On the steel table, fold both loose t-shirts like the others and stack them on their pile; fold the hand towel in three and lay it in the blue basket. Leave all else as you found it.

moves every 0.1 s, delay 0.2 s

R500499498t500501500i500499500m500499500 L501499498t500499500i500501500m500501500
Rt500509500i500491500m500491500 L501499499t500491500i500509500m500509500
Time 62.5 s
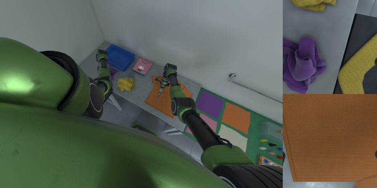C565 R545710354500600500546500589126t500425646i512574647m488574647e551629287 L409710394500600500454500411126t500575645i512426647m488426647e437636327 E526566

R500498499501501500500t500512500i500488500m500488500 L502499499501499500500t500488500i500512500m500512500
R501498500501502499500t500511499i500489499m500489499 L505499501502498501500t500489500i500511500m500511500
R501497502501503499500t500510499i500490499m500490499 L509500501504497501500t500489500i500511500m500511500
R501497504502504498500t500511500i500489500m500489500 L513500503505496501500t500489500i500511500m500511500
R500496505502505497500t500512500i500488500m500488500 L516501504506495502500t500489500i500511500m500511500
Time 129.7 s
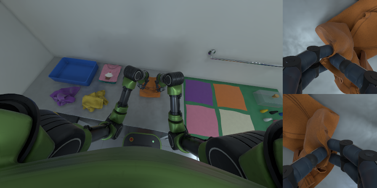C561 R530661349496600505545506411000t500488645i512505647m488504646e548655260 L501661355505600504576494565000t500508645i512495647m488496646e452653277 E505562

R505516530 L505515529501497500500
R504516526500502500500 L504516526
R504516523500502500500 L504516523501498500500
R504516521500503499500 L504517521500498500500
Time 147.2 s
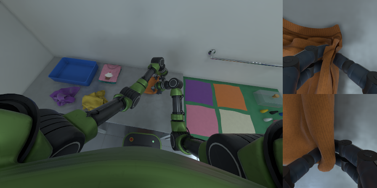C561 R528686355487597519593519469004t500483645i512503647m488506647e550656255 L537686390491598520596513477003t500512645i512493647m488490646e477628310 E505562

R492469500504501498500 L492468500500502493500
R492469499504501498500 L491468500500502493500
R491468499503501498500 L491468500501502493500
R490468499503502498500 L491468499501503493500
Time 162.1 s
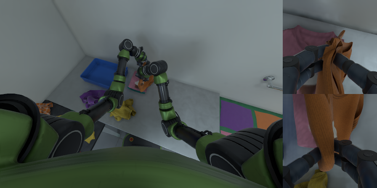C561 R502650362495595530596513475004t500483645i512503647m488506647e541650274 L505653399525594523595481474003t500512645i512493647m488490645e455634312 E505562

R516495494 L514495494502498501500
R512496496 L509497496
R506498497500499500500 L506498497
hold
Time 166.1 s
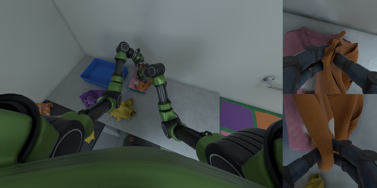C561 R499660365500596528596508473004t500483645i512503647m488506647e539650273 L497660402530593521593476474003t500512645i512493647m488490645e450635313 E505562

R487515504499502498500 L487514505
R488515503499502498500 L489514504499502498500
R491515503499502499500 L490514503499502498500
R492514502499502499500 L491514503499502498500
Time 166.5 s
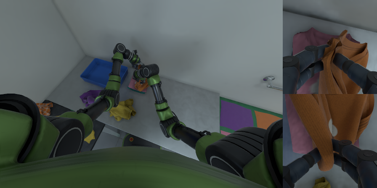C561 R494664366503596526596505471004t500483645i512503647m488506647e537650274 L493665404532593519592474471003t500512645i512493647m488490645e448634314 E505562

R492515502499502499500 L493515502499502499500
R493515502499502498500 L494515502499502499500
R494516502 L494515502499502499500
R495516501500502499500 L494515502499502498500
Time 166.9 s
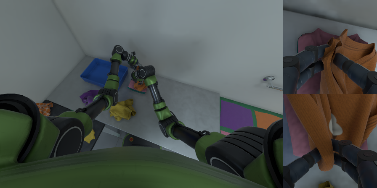C561 R490670368505597525595503468004t500484645i512503647m488506647e535649275 L489671406535592516591471470003t500512645i512493647m488490645e446632316 E505562

R496516501500502499500 L496515502
R497514500499502499500 L498513501499502499500
R498511500 L499511500
R500508499499501499500 L500507500500501499500
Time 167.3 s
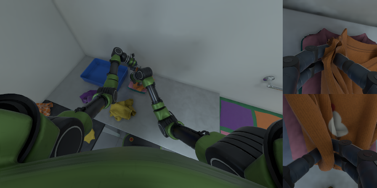C561 R489676369507597524594501466004t500484645i512503647m488506647e535649275 L488676407537592514590469468003t500512645i512493647m488490645e445631318 E505562

R501506499 L500505500
hold
hold
hold
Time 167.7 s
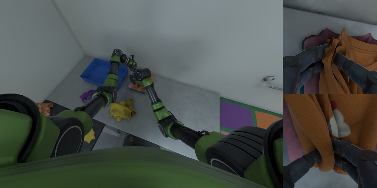C561 R488678369508597523594500465004t500484645i512503647m488506647e534649275 L487679407538592514589468467003t500512645i512493647m488491645e445630319 E505562

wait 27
R501499499 L501497498
R502497498500499500500 L502495498
R503492498501498501500 L504491497500499501500
R505488497501497502500 L506487497501498502500
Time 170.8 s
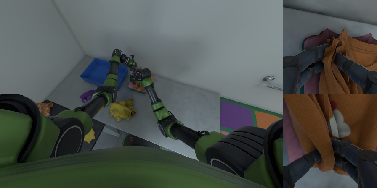C561 R488678369508597523594500465004t500484645i512503647m488506647e534649275 L487679407538592514589468467003t500512645i512493647m488491645e445630319 E505562

R507482496502497502500 L509482495501496503500
R509478495502496503500 L512477493502495503500
R511473494502495503500 L515473492502494503500
R513470494503493504500 L518470491503494504500
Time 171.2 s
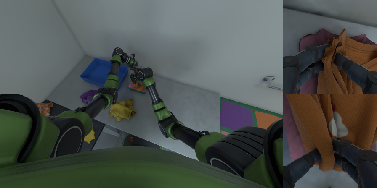C561 R490673368505597525595503469004t500484645i512503647m488506647e536650274 L490673406534593516591471470003t500512645i512493647m488491645e447633316 E505562

R515469494503493504500 L521470491502494504500
R517470494503493504500 L522470491502493504500
R519471493503493504500 L523471490502493504500
R520473493503493504500 L524473490503493504500
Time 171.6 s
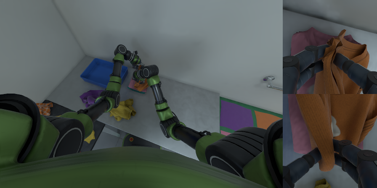C561 R495663366499596528597508476004t500484645i512503647m488506647e538650274 L496663403529593521594476476003t500512645i512493647m488490645e450635312 E505562

R521476493502493504500 L525475491503493504500
R521478493502494504500 L526477491503494504500
R522480493502497502500 L526479491t500484493
R523481492502500501500 L527481491502499501500
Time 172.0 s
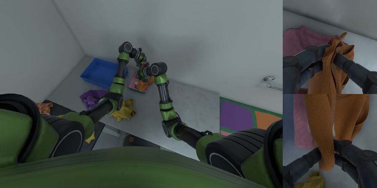C561 R501655364492595531598514485004t500484645i512503647m488506647e541651274 L504655400522594526597482483003t500512645i512493647m488490645e455636310 E505562

R525482492502501500500 L529482491502501500500
R526483491502502500500 L530482491503502500500
R528484491502502499500 L531483490
R530485491502502499500 L532484490502502500500
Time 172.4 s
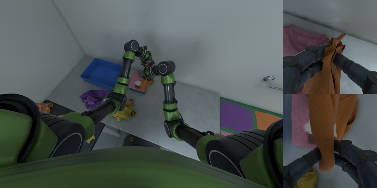C561 R509648362491594534598515485004t500484645i512503647m488506647e544651273 L513649397521593529597483483003t500512645i512493647m488490645e460635310 E505562

R531486491502502499500 L533486490502502500500
R531488491 L533487490502502499500
R529490491502502499500 L532489490502502499500
R526492491 L528491492502502499500
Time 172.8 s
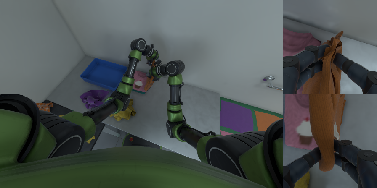C561 R520644359492593536597515483004t500484645i512503647m488506647e547652271 L525644394522593530597484481003t500512645i512493647m488490645e465634309 E505562

R522494492 L524494493
R518496494501501500500 L519496494502501500500
R513497496 L514497495
R508498497 L508498497
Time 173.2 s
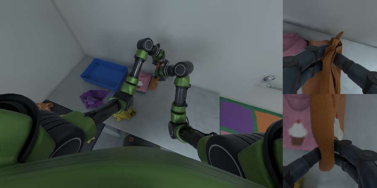C561 R527642356493592537597515482004t500484645i512503647m488506647e549652270 L533642392523592532596484479003t500512645i512493647m488490645e468633309 E505562

R504498498 L504498498
hold
hold
hold
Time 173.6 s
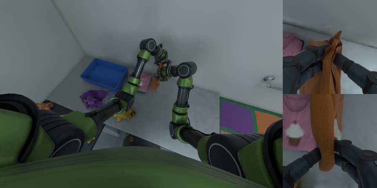C561 R530641356493592538597515481004t500484645i512503647m488506647e550652270 L536641391523592532596484478003t500512645i512493647m488490645e470632309 E505562

hold
B497496496
B490487486
B481475474
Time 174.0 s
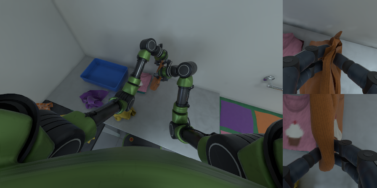C561 R530641356493592538597515481004t500484645i512503647m488506647e551652269 L536641391523592532596484478003t500512645i512493647m488490645e471632308 E505562

B473465463
B467458455
R504499496 B465455452
B466457455
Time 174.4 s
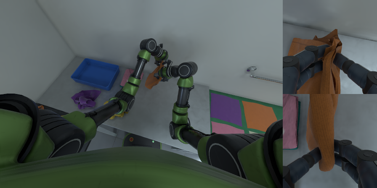C562 R531641355494592538597514481004t500484645i512503647m488506647e549652271 L537641390523592532596484478003t500512645i512493647m488490645e468632309 E505562

B471464461
B479474471
B489486484
hold
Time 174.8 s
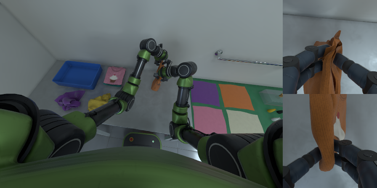C561 R529641356493592538597515482004t500484645i512503647m488506647e546653273 L535641392522592533596485478003t500512645i512493647m488490645e466632311 E505562

hold
hold
hold
hold
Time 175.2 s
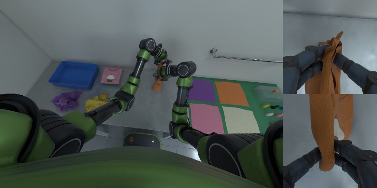C561 R530641356493592538597514481004t500484645i512503647m488506647e551652269 L536642391523592532596484478003t500512645i512493647m488490645e471632308 E505562

hold
hold
hold
hold
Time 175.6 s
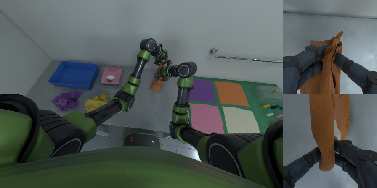C561 R530641356493592538597515481004t500484645i512503647m488506647e550653270 L536641391523592533596484478003t500512645i512493647m488490645e470632309 E505562

hold
hold
hold
hold
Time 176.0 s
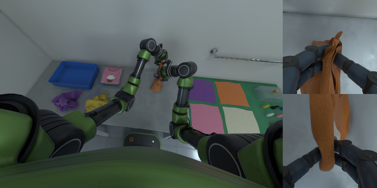C561 R530641356493592538597515481004t500484645i512503647m488506647e550653269 L536641391523592532596484478003t500512645i512493647m488490645e470632309 E505562

hold
hold
hold
hold
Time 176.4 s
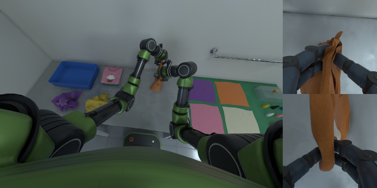C561 R530641356493592538597515481004t500484645i512503647m488506647e550653269 L536641391523592532596484478003t500512645i512493647m488490645e470632309 E505562

hold
hold
hold
hold
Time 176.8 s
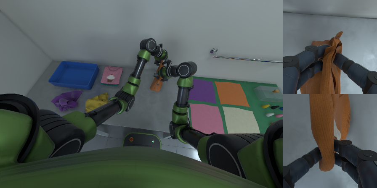C561 R530641356493592538597515481004t500484645i512503647m488506647e550653269 L536641391523592532596484478003t500512645i512493647m488490645e470632309 E505562

hold
hold
hold
hold
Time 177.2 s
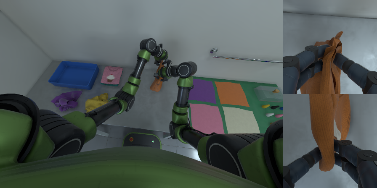C561 R530641356493592538597515481004t500484645i512503647m488506647e550653269 L536641391523592532596484478003t500512645i512493647m488490645e470632309 E505562

hold
hold
hold
hold
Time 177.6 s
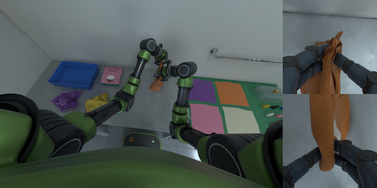C561 R530641356493592538597515481004t500484645i512503647m488506647e550653269 L536641391523592532596484478003t500512645i512493647m488490645e470632309 E505562

hold
hold
hold
hold
hold
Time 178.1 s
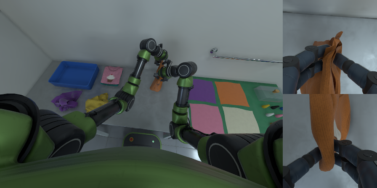C561 R530641356493592538597515481004t500484645i512503647m488506647e550653269 L536641391523592532596484478003t500512645i512493647m488490645e470632309 E505562

hold
R499501499 L499501499
R499503499 L499503499
R499508499500499500500 L498507499499499500500
R499512498499499500500 L498511499
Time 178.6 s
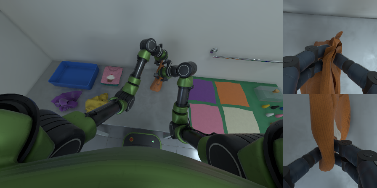C561 R530642356493592538597515481004t500484645i512503647m488506647e550653269 L536641391523592532596484478003t500512645i512493647m488490645e470632309 E505562

R498517498499498500500 L496517498499498500500
R497520497498498500500 L494521498498498500500
R495524497498497501500 L491525498498497500500
R493527498498497501500 L489527498498497500500
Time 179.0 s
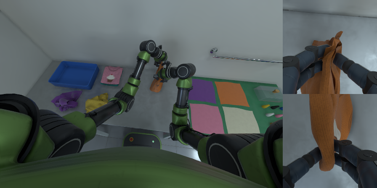C561 R530646355493593537597515483004t500484645i512503647m488506647e550654266 L535646391522592532597484480003t500512645i512493647m488490645e469634307 E505562

R491528498498497501500 L487528498498497500500
R489527498498497500500 L485527498497497500500
R487525498498497500500 L481525499497496500500
R483525498498497500500 L478525499497496500500
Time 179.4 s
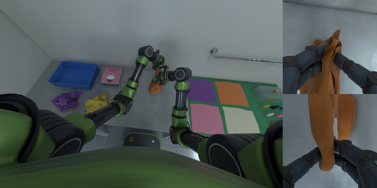C561 R528655355491594534598515486004t500484645i512503647m488506647e550655262 L531655391521593530597483484003t500512645i512493647m488490645e466637304 E505562

R479524499498496501500 L474523499498497500500
R474523499498496501500 L470523499498497500500
R471522499497496500500 L466521499498497500500
R468521499497497500500 L465521499497497500500
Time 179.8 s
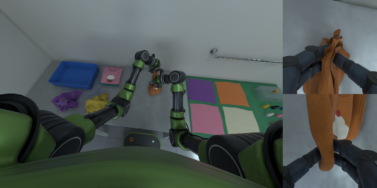C561 R522664355489594531598515489004t500484645i512503647m488506647e549655260 L524664391519594527598483488003t500512645i512493647m488490645e461640302 E505562

R468519499498497500500 L464520500497497501500
R468518500498497501500 L464519500497497501500
R469518500498497500500 L466518499498496500500
R471517500498497500500 L467517499498496499500
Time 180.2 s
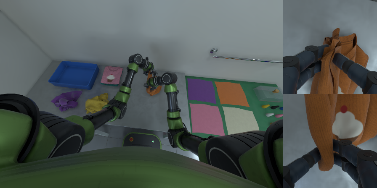C561 R511672355488595527599515493004t500484645i512503647m488506647e547655260 L512672391518595525598483492003t500512645i512493647m488490645e456643299 E505562

R473516500498497499500 L468516499498497498500
R474515499498497499500 L469515500498497497500
R474515500498497498500 L470515500498497496500
R475514500499497498500 L470515500499497497500
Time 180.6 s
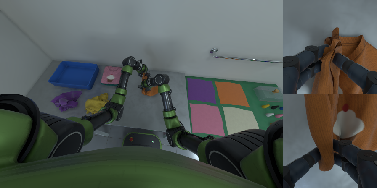C561 R502677356488596524599514495004t500484645i512503647m488506647e545655262 L502677392518595523598482496003t500512645i512493647m488490645e452645297 E505562

R475513500499497498500 L471513500499497497500
R476512500499497498500 L471513499499498497500
R478511500498497498500 L474511499499498497500
R480509500499497498500 L476510500499498497500
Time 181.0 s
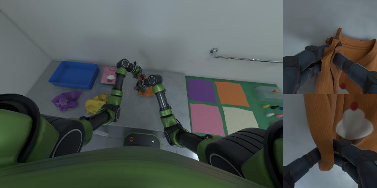C561 R493683356489597522599511499004t500484645i512503647m488506647e542653265 L491683392522595522597478501003t500512645i512493647m488490645e447647295 E505562

R484508500499498499500 L481507500499498497500
R487505499499498499500 L484506500499498498500
R491503499 L489503499
R494502499 L493502499
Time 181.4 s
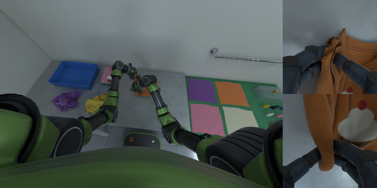C561 R487686357491598520600509502004t500484645i512503647m488506647e540653267 L483686392524595521597474503003t500512645i512493647m488490645e445647294 E505562

hold
L499500499
hold
hold
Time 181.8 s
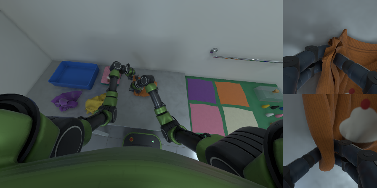C561 R484687357491598519600508502004t500484645i512503647m488506647e539652268 L480687392525594521596473504003t500512645i512493647m488490645e443648294 E505562

hold
Rt500516494i500488494m500489494 Lt500486494i500512494m500508497
Rt500506497i500502497m500501497 Lt500498497i500500497m500498499
Rt500494500i500517499m500515499 Lt500511500i500486499m500488501
Rt500489501i500520500m500519500 Lt500515501i500482500m500485501
Rt500487501i500520500m500518500 Lt500516502i500482501m500486501
Rt500493500i500511500m500510500 Lt500508501i500491500m500493500
